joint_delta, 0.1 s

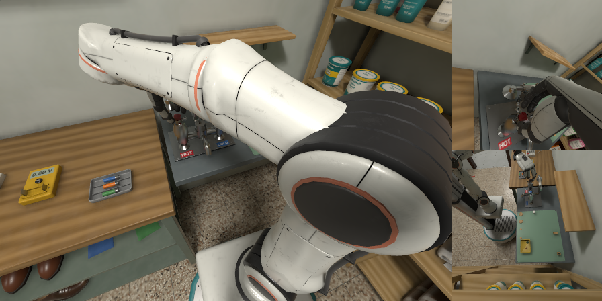R joints -33 -5 102 -68 88 57, 545 146 1036, 7 -6 -100, 76 -65 9, 34, tips 21 39 177, 33 94 178, 9 95 178, -14 56 90, -30 55 81. Torso joints 352. Base. Head -17 49. Camera 16 134 1416, 63 -20 -75, -30 -96 0

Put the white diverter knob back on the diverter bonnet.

R513487487504514467501t500499500i500499500m500500500r500500502l500500501 B500500500
